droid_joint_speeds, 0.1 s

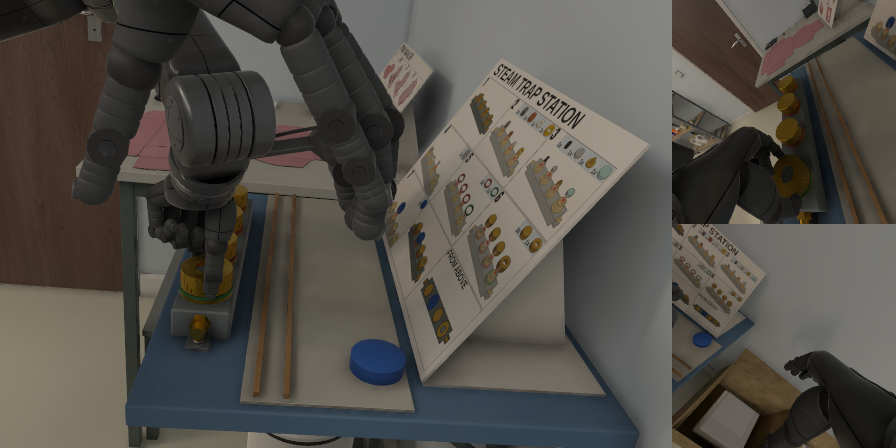R joints 107 60 -55 99 -100 104 -146, 473 -340 282, 0 0 -100, 100 0 0, 96, tips 15 -12 123, 21 106 124, 4 106 125, -13 107 122, -28 104 102. L joints 120 -13 -120 66 124 -108 172, 444 -24 61, 0 1 -100, 28 -96 -1, 32, tips 15 -15 124, 15 -80 125, 6 -43 74, -10 -40 66, -21 -39 60. Torso joints 245. Base. Camera 478 -603 386, 15 90 -41, 99 -12 11

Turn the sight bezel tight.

[0.04, -0.02, 0.01, -0.02, 0.00, 0.03, 0.00, 0.00, 0.000, 0.000, 0.000, 0.000, 0.000, 0.000, 0.000, 0.000, 0.000, 0.000, 0.000, 0.000, 0.000, 0.000, 0.000, -0.07, 0.32, 0.60, 0.77, -1.13, 0.00, -0.72, 0.85, 0.012, -0.094, -0.030, 0.012, 0.085, -0.025, 0.000, 0.000, -0.010, 0.000, 0.010, -0.010, 0.000, 0.000, 0.000, -0.011, 0.000, 0.000, 0.00]
